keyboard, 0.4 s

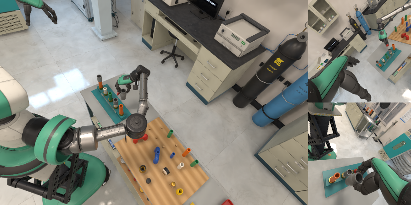R -67 876 671, -1 100 0, -99 -1 15, 27, tips 15 25 124, 24 67 125, 6 67 125, -10 42 56, -22 41 51. L -474 546 796, 0 100 0, -92 0 -38, 96, tips 15 12 123, 21 -106 124, 4 -106 125, -13 -107 122, -28 -104 102. Base. Camera 1111, 12 82 56, 99 -15 0

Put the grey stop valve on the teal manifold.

R> a41 w33 q16 x15
